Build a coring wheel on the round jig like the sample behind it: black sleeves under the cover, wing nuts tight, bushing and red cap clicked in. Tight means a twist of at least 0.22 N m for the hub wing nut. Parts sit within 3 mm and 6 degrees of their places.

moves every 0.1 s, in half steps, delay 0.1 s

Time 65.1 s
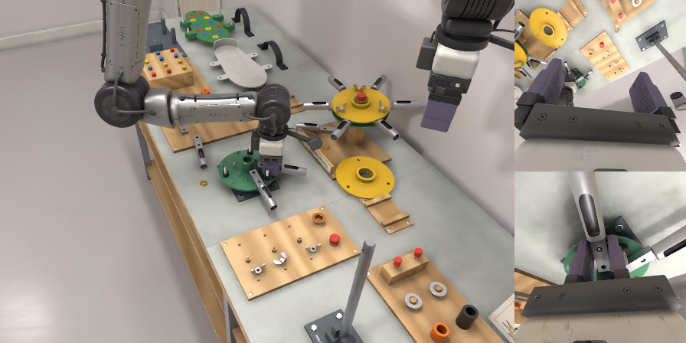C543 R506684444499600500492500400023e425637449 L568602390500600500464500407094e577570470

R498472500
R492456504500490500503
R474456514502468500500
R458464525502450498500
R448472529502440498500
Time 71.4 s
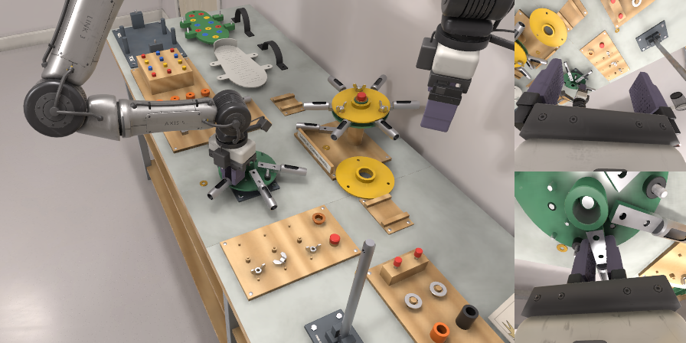C543 R484682434500600499582499443018e407618414 L568602390500600500464500407094e577570470

R500510500
R500508500500500502500
R500506500
R500504498
hold
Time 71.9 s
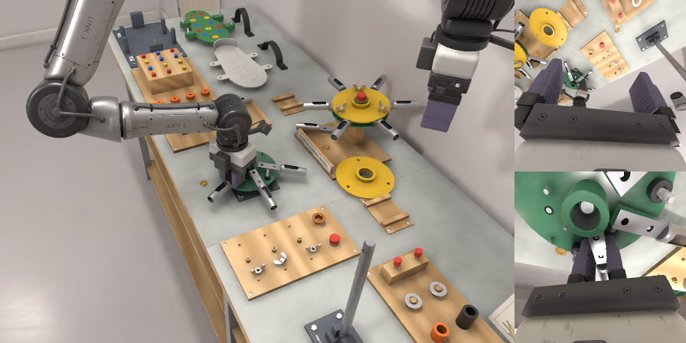C543 R484685434499600499582500443018e407618414 L568602390500600500464500407094e577570470

R500500500
hold
R500500500500500500510
R500500500500500500505
hold
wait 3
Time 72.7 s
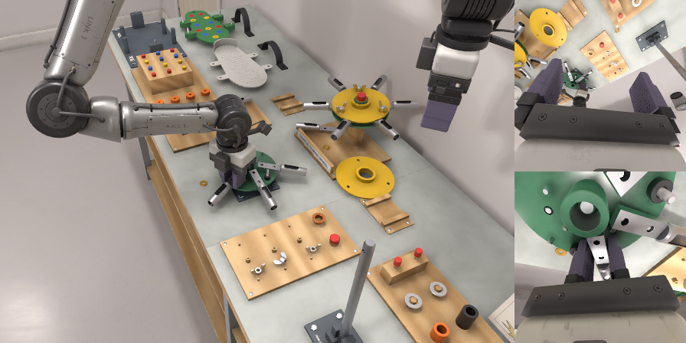C543 R484685434499600499582500443023e407618414 L568602390500600500464500407094e577570470

R500496500
R500474502
R502454502500502500500
R502464502e502490484
R502486500e508488474
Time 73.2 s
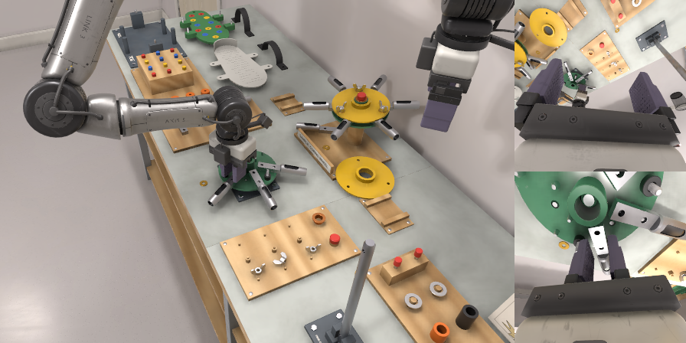C543 R484678434500600499582500442023e407617413 L568602390500600500464500407094e577570470

R500498500500500500506e512486470
R512478520496512496500e516502490
R533446553494532492500
R551440585490546488500
R562458599488552490500
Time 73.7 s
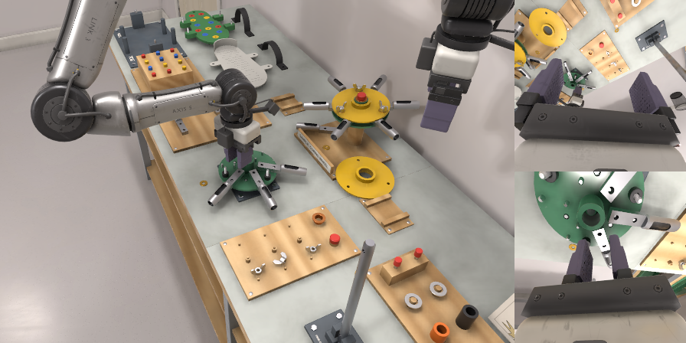C543 R488671441503600495572495431029e410618411 L567602390500600500464500407094e577570470

R566480605486554492500e568584631
R568492611484554492500e572574649
R568498613484554492500
R568500613484554492500
R566504609484554494500
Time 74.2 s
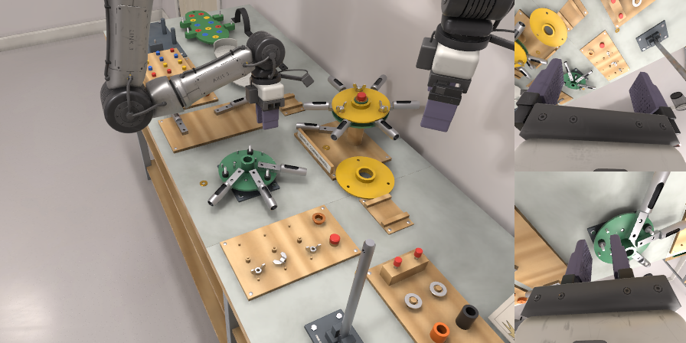C543 R505667469504598480531480407029e427637444 L568602390500600500464500407094e577570470

R566508609484554494500e572508645
R564520601486548496500
R561532585486542498500
R563534553490528498500
R564526521496512498500e564494525
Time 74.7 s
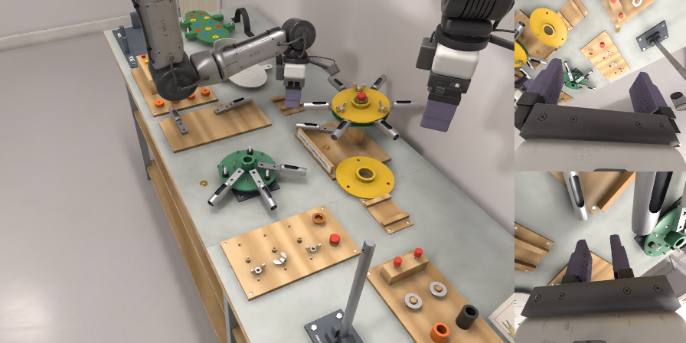C543 R520671493496594467492467406029e447639478 L568602390500600500464500407094e577570470

R550522499e550500493
R530526496e530502488
R510522498
hold
R500502500
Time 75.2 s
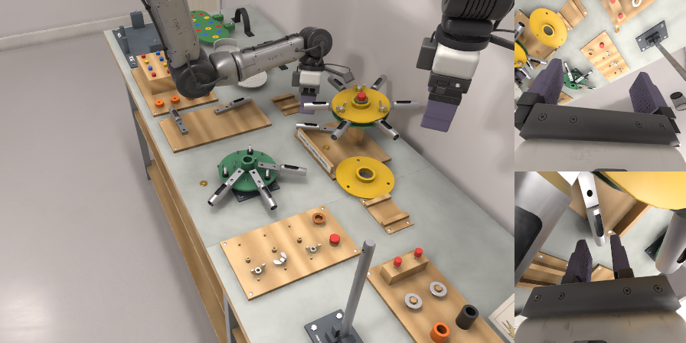C543 R531678495495594466486465407029e458638480 L568602390500600500464500407094e577570470

hold
hold
R498508498
R496522494
R494534490
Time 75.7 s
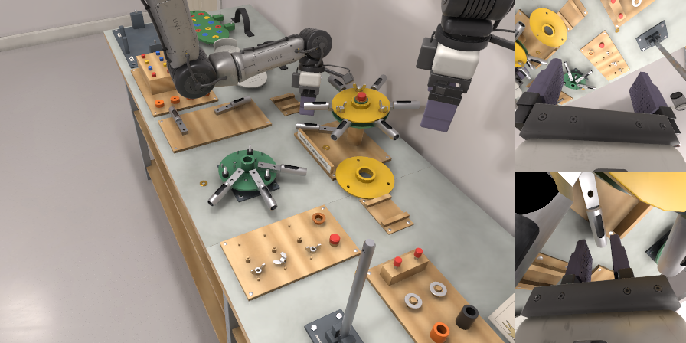C543 R531679495495594466486466407029e458638480 L568602390500600500464500407094e577570470

R496542488
R496542486
R498534488
R498522492
hold
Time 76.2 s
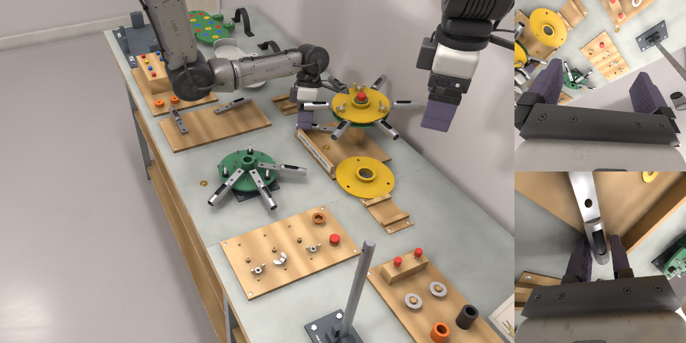C543 R530689492495594466486465407029e457639478 L568602390500600500464500407094e577570470

hold
R500498500500500500471
hold
R500500500
hold
hold
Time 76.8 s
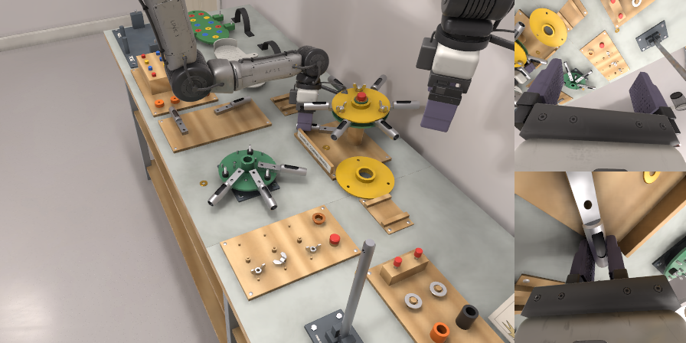C543 R530689492495594466486466407020e457639477 L568602390500600500464500407094e577570470

hold
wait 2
R488482506
R470464510
R444460509
R424466497500498500500
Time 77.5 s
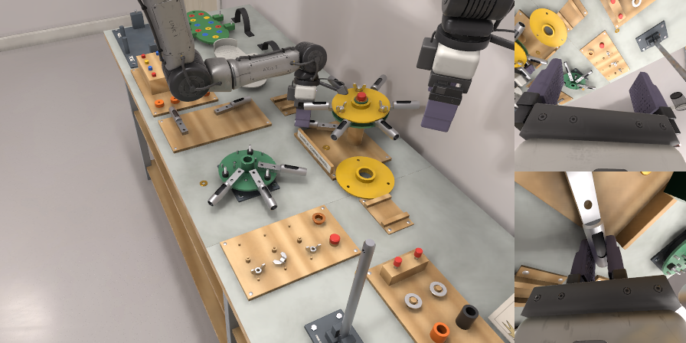C543 R527686493495594466486466407019e454639478 L568602390500600500464500407094e577570470

R409470467498498500500
R401472438498498500500e403500442
R397478420496496500500e397494426
R397482418e397484424
R399484420496498500500
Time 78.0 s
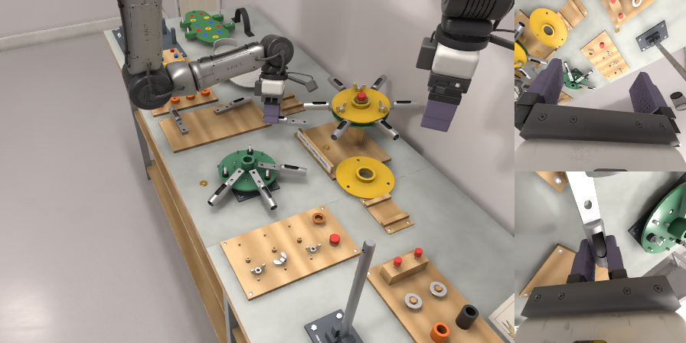C543 R504678482496594465489465407019e430639467 L568602390500600500464500407094e577570470

R399484420498496500500
R399486418498496500500
R397486420496496500500
R399490420e405432416
R405496426498498500500e417426415
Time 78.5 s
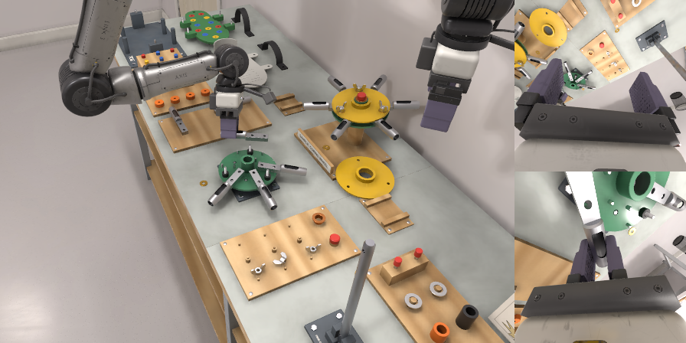C543 R477674461497593463492463407019e403628447 L568602390500600500464500407094e577570470

R433512441498498500500
R465526461498498500500
R490532478
R498528486
R498518492
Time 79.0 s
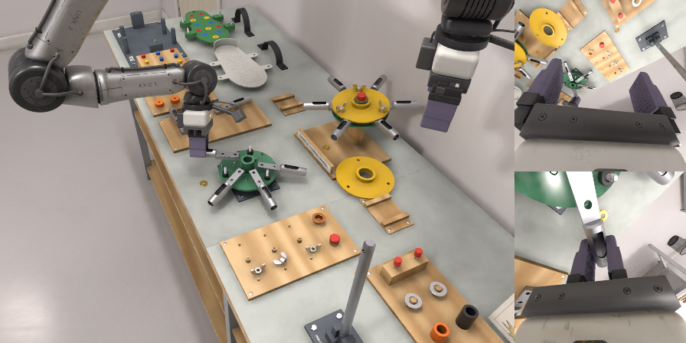C543 R462678448498592462493462408019e391616434 L568602390500600500464500407094e577570470

R500506498
hold
hold
R500500500
R496502502502502500500
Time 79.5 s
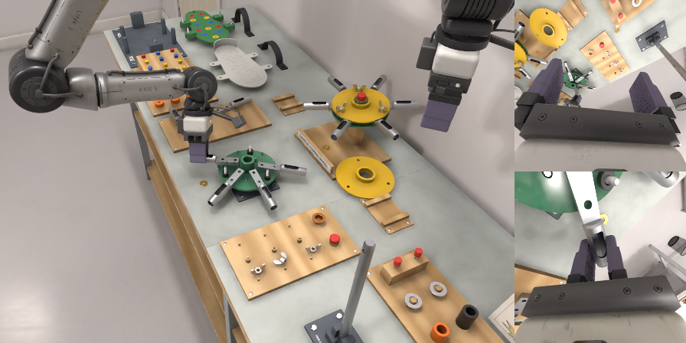C543 R462680447497592462493462408019e391616433 L568602390500600500464500407094e577570470

R496504504506504502500
R496506504
R500508500
R500510500
R500510500
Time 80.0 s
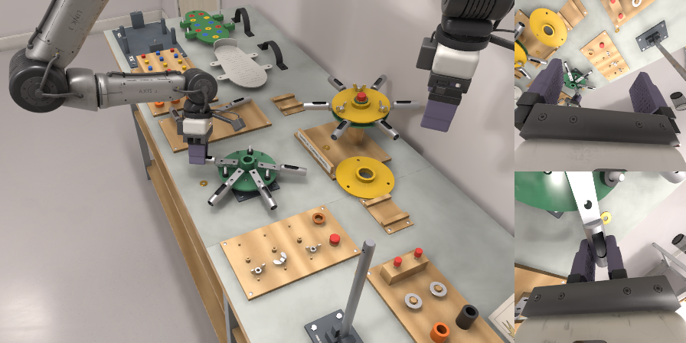C543 R462682447496593464492464407019e391616434 L568602390500600500464500407094e577570470

R500510500
R500508500
R500504500
hold
hold
R500500500500500500510
R500500500500500500505
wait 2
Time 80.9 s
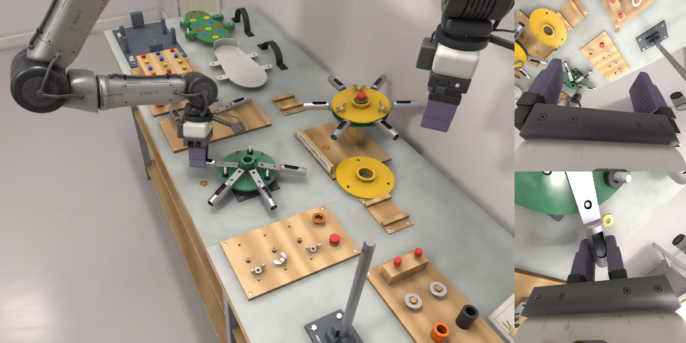C543 R462684447496593464492464407019e391617434 L568602390500600500464500407094e577570470

hold
hold
R500488504
R500470512
R494462530504510498500
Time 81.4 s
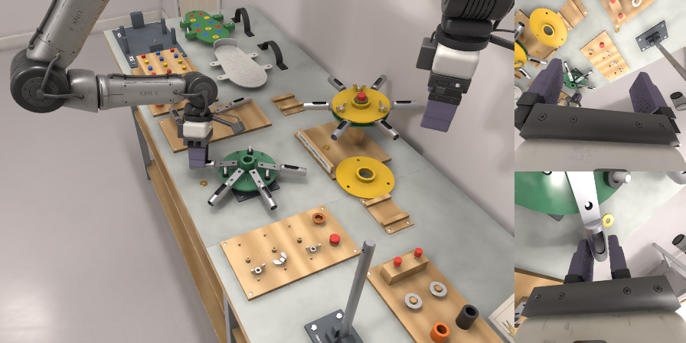C543 R462683448496593464492464407024e391617434 L568602390500600500464500407094e577570470

R485470554508528494500
R475482572512544490503
R467492583516554488500e469488565
R465496585518558486500
R465496585518558486500
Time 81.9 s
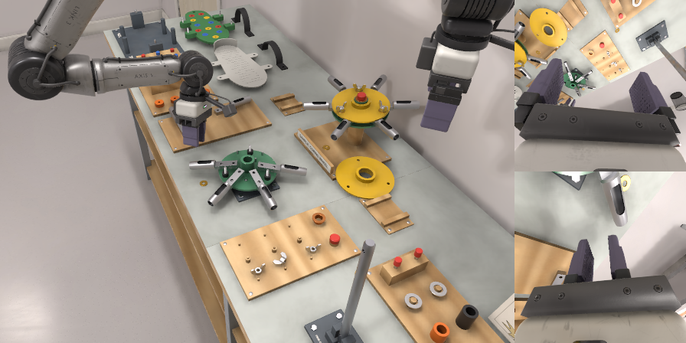C543 R457677462493596474464473410027e386615445 L568602390500600500464500407094e577570470

R467496585518558488500
R467498587518558488500
R467498585518558488500
R467498583518556488500e467454557
R475504564514544490500e477464540
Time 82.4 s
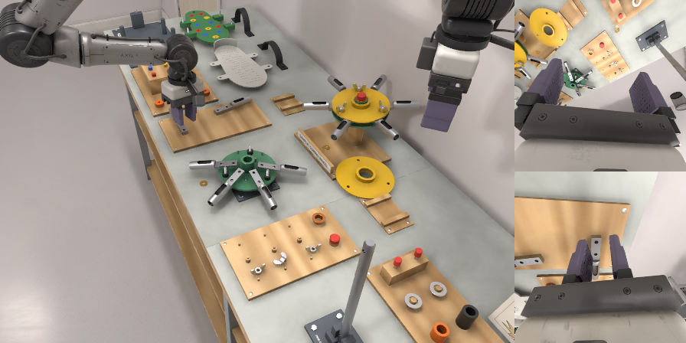C543 R448676484496600493421492439027e376606463 L568602390500600500464500407094e577570470

R487516536508526494500e490484522
R496518512
R500510502500502500500
hold
R500500500
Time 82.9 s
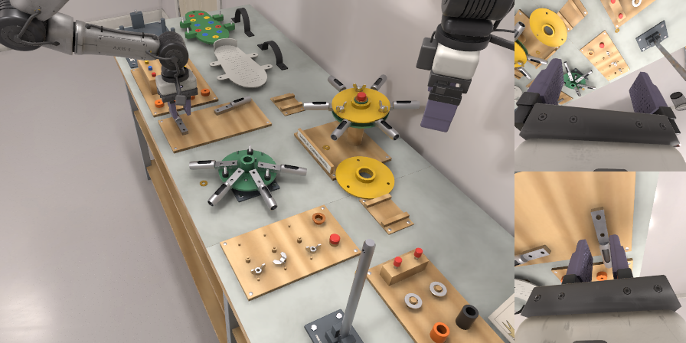C543 R445678493500600500409500458027e373602469 L568602390500600500464500407094e577570470

hold
R500508498
R498520498500498500500
R498534498
R498542498500496498500
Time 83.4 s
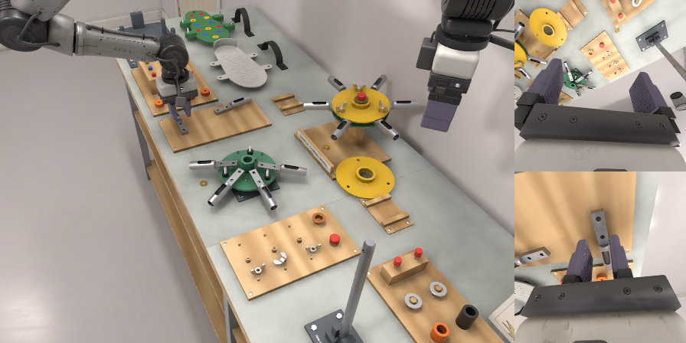C543 R445680493500600500410500457027e373603469 L568602390500600500464500407094e577570470

R498542500
R498534500
R500522500
R500510500
hold
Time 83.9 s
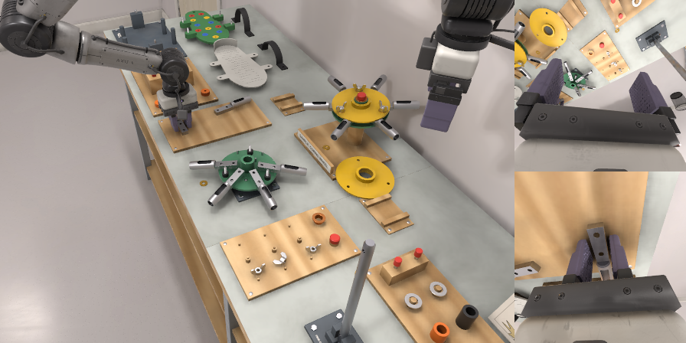C543 R444689493501600500410500456027e376606469 L568602390500600500464500407094e577570470

hold
R500500500500500500473
hold
hold
hold
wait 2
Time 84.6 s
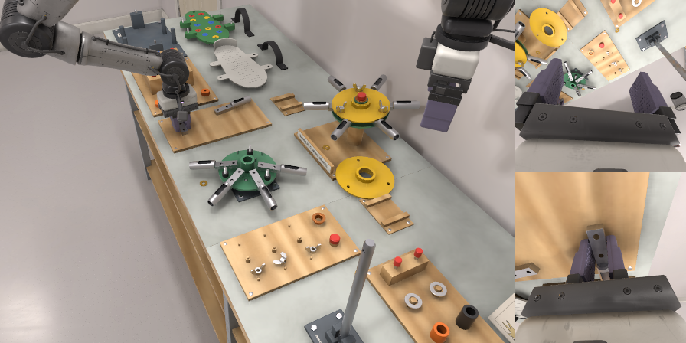C543 R444690493500600500410500456018e376606469 L568602390500600500464500407094e577570470

hold
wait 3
R512482490
R528466478
R553466455e520524480
R575476435500502500500e538544473
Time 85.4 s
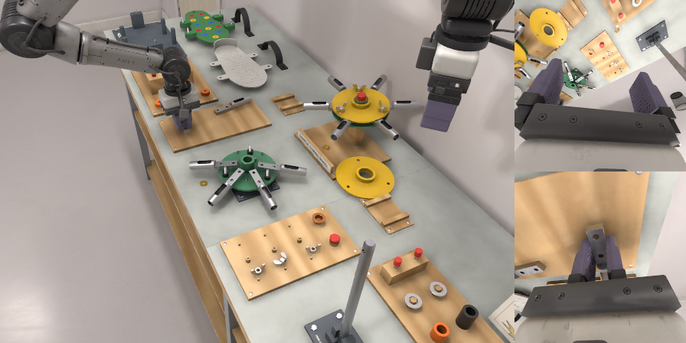C543 R447686491501600500410501456018e376606468 L568602390500600500464500407094e577570470

R589482425e552556473
R591484425498502500500e558558477
R589484427e564558477
R587484427e568556475
R589484425500502500500e574554471
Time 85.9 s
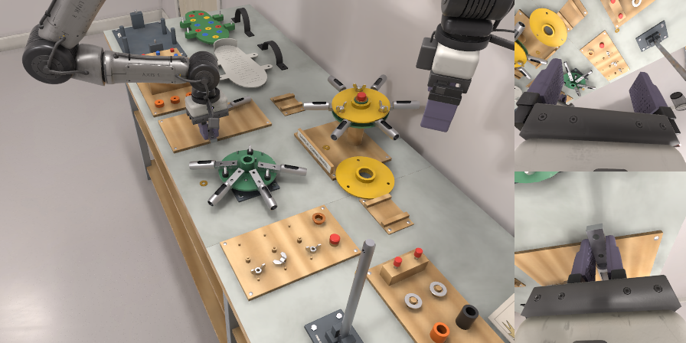C543 R468681473500600499410500457018e389619462 L568602390500600500464500407094e577570470

R583486429
R559498451
R530510478
R508512494
hold
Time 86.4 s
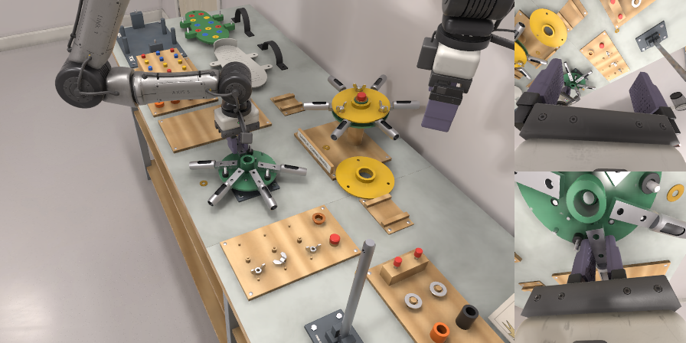C543 R485679459500600499410500457018e404629456 L568602390500600500464500407094e577570470

hold
hold
hold
R498502500
R500506502
R500510502
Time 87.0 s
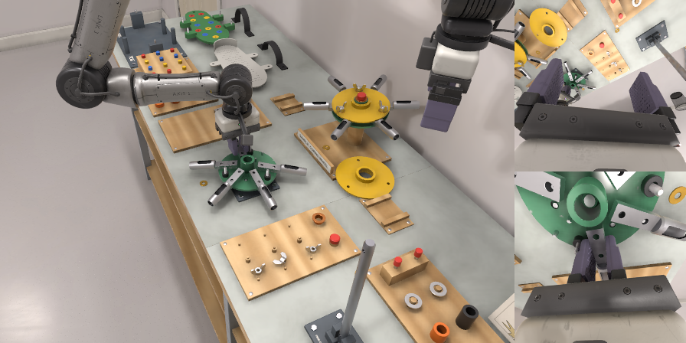C543 R486681458501600499410500457018e404629456 L568602390500600500464500407094e577570470

R500510502
R500508500
R500508498
R500508500
R500508500
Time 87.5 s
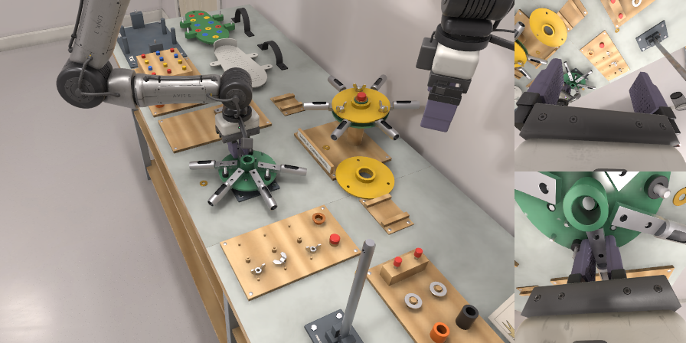C543 R486683458500600499410500457018e404630456 L568602390500600500464500407094e577570470

R500506500
hold
hold
R500500500
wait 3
R500500500500500500510
R500500500500500500505
hold
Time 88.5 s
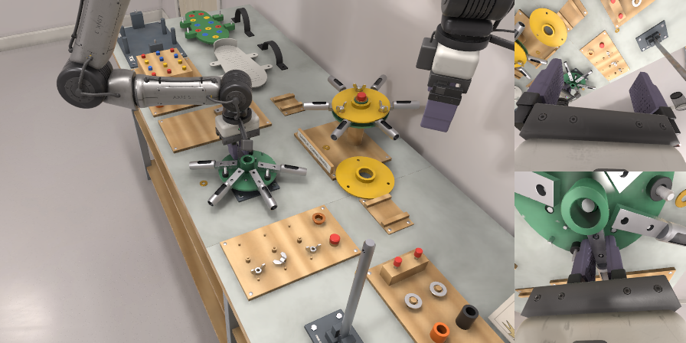C543 R486684458501600499410500457018e404630456 L568602390500600500464500407094e577570470

hold
hold
hold
R500492500
R500470502500498500500
R498452512500488500503
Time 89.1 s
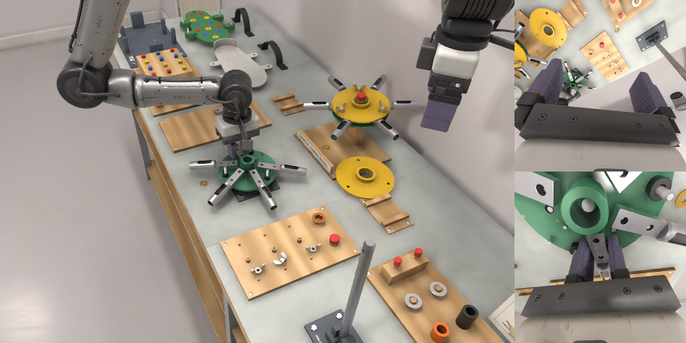C543 R486684458501600499410500457023e404630456 L568602390500600500464500407094e577570470

R493452536500466500500
R489462556500448500500
R485470568500438500500
R485480572500434502500
R485490576500432502500
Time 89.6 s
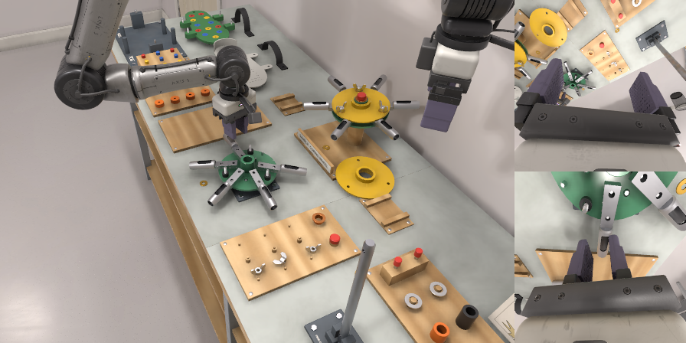C543 R483673469501600499428500430026e403629454 L568602390500600500464500407094e577570470

R485496578500432502500e516508486
R485500578502432500500
R485500578502434500500
R485500578500434502500
R485500578500432502500
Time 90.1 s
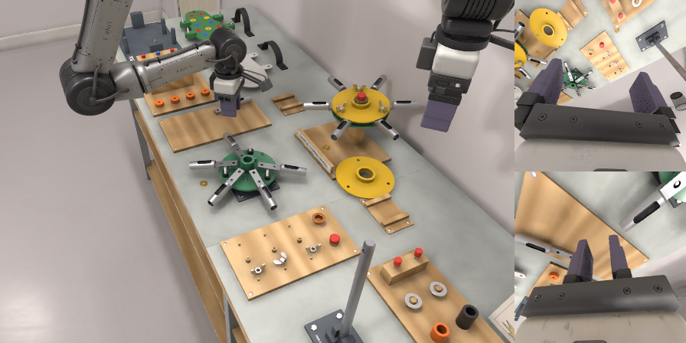C543 R480672489501600500482500402026e407631451 L568602390500600500464500407094e577570470

R485504578502432500500
R483510576502434500500
R485516576500434502500e542518509
R489522564500444502500e542516507
R495526540500464500500
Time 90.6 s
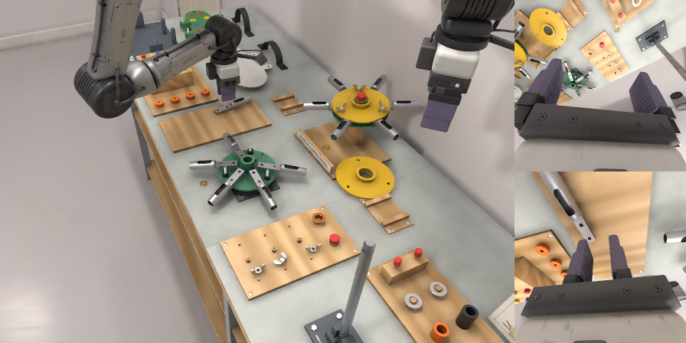C543 R475674509500600500541500409026e416635454 L567602390500600500464500407094e577570470

R496524516500484500500
hold
R500504500
R500500500
hold
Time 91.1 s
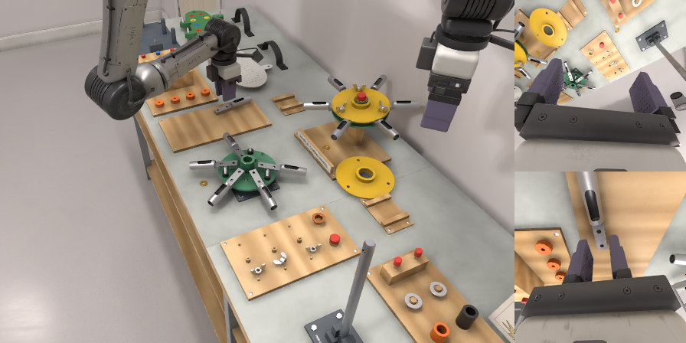C543 R474678514500600499556499417026e419636454 L568602390500600500464500407094e577570470

R498504500
R496518498
R494532498502502500500
R494542498
R496542500
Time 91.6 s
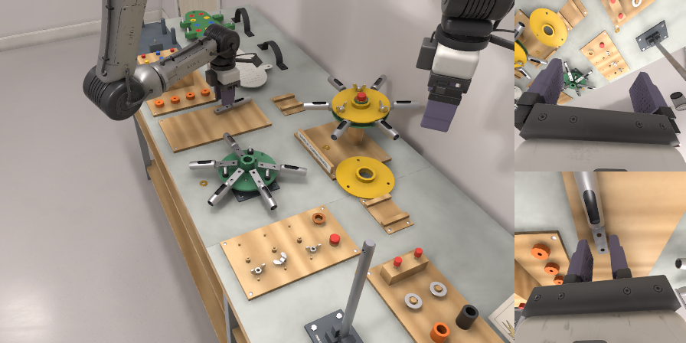C543 R473683514500600500555500417026e419636454 L568602390500600500464500407094e577570470

R500536500
R500526500
hold
hold
R502500500500500500474
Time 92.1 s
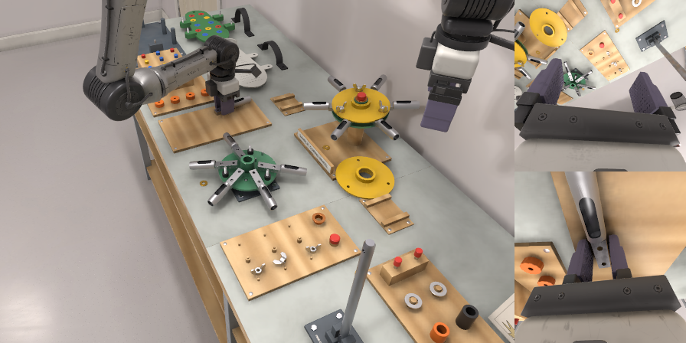C543 R473690514500600500555500417026e419636453 L568602390500600500464500407094e577570470

hold
hold
hold
hold
hold
hold
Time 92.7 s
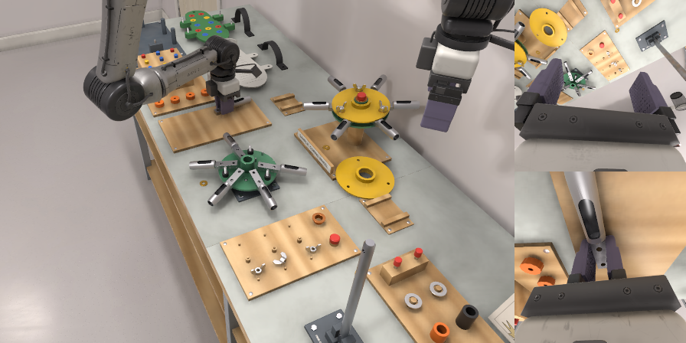C543 R473690514500600500555500417018e419636453 L568602390500600500464500407094e577570470

hold
R504478482500496500500
R511460460500492500500
R523458424500488500500
R528466398500482500500e515490414
R534470381500478500500
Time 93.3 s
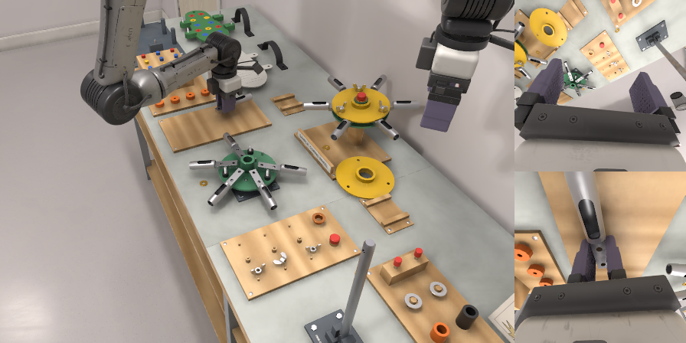C543 R475684506500600501559500420018e419635447 L567602390500600500464500407094e577570470

R534470379500478500500
R534472383500480500500
R534472383500480500500
R534472383500478500500
R534472387500480498500
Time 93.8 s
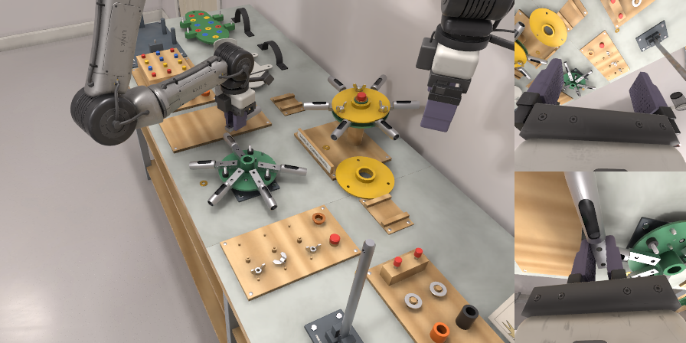C543 R484676476500600501574501432018e423629421 L568602390500600500464500407094e577570470

R539478409500484498500
R543488437500488500500
R550502477500492500500
R550514505
R536526513
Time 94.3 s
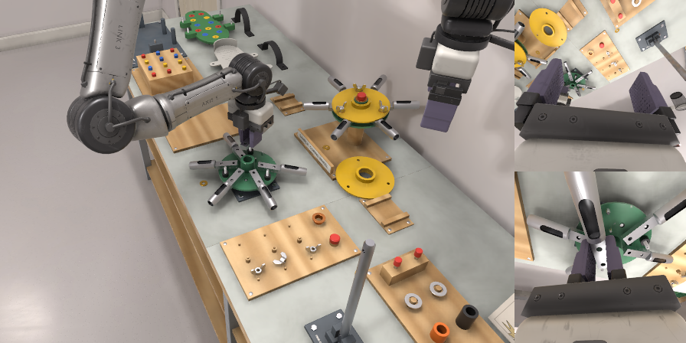C543 R495672456501600501582500443018e429622407 L568602390500600500464500407094e577570470

R518534508
R504534502
R500530500
R500518500
hold
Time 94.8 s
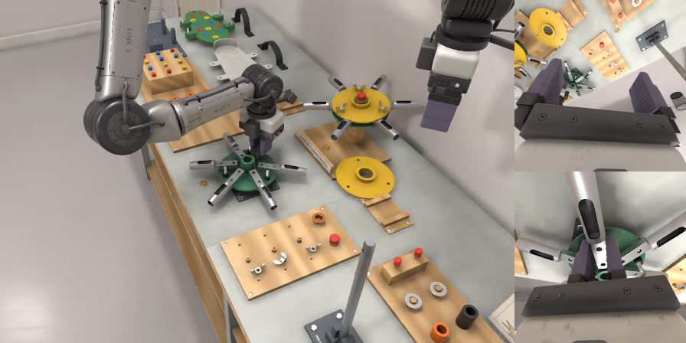C543 R500680457501600501582500443018e433626411 L568602390500600500464500407094e577570470

hold
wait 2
R500502500
R500506500
R500510500
R500510500
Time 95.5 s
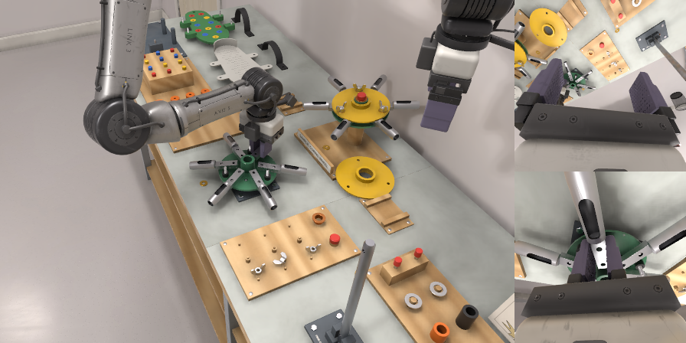C543 R500681457501600501582500443018e433626411 L568602390500600500464500407094e577570470

R500508500498500500500
R500508500
R500510500
R500510500
hold
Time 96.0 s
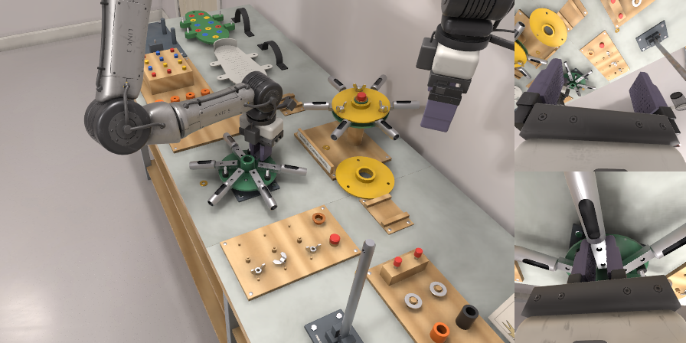C543 R500684457501600500582500443018e433626411 L568602390500600500464500407094e577570470

hold
R500500500
hold
hold
hold
R500500500500500500510
R500500500500500500505
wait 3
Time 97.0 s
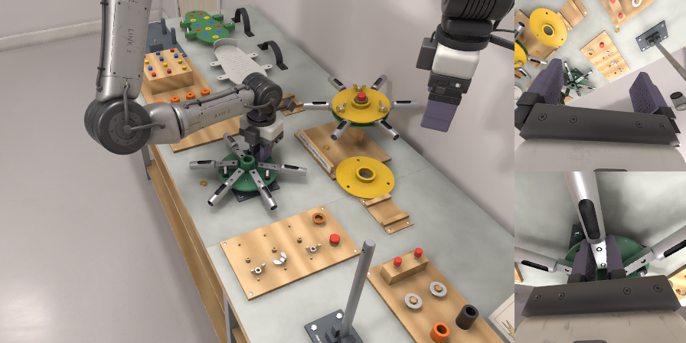C543 R500685457501600500582500443018e433626412 L568602390500600500464500407094e577570470

hold
R500498502
R502482500
R504460498
R530456478506506498500
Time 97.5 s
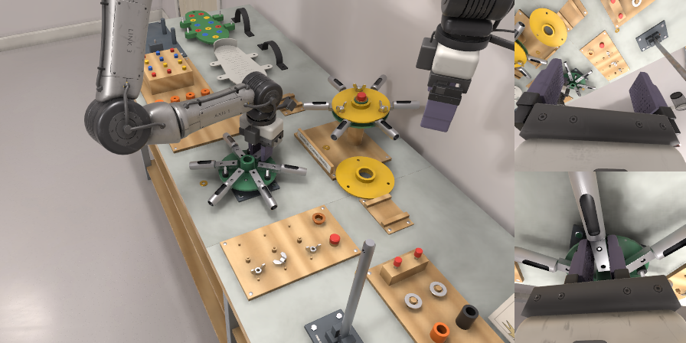C543 R500683457501600500582500443023e433626411 L568602390500600500464500407094e577570470

R563466453512512494537
R567476423516516492500
R544484403516518490500
R549488415516518490500
R577488447516518488500
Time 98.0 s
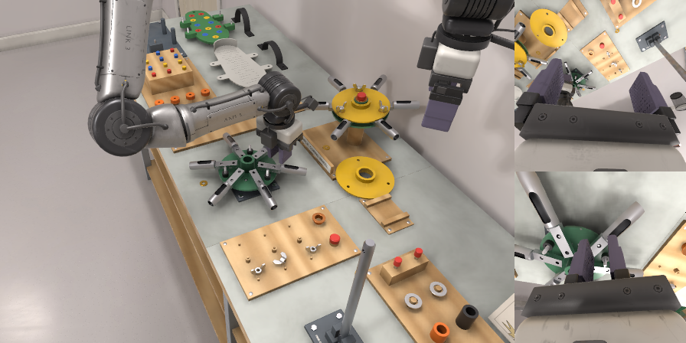C543 R511675443507599510576501435023e435621404 L568602390500600500464500407094e577570470

R614486478516518488500
R626486488516518488500
R622488478516516488500
R613494466514516488500
R596500478510514490500
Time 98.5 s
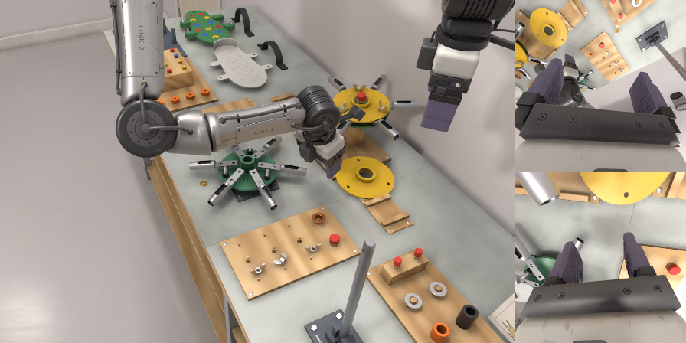C543 R538672434519596522565505424060e450623404 L568602390500600500464500407094e577570470

R574504505
R555506531502502498500
R549508541
R547508543
R545510543
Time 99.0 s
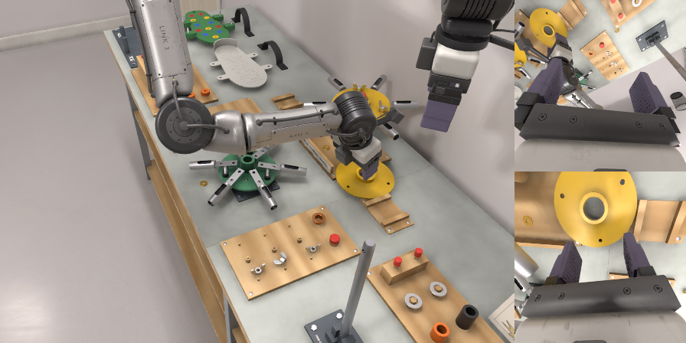C543 R557673436525593526560506420060e466624409 L568602390500600500464500407094e577570470

R531516534
R514522518
R502518504
hold
hold
